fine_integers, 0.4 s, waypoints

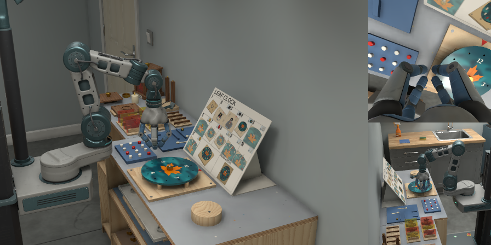R 434 -12 86, 1 0 -100, -39 -92 0, 21, tips 0 -20 158, 20 0 157, 0 20 158, -20 0 157. Base. Camera -140 -1639 871, 37 85 -38, 92 -39 0
43374,-1162,8554,-30793,6188,-85,2113,0,-2018,15764,2000,0,15742,0,1996,15757,-1984,0,15732,0,0,0

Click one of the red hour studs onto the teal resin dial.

43129,3113,8215,-31406,-913,-5,2094,0,-2028,15775,2014,0,15742,0,1999,15709,-1961,0,15710,6,0,-3
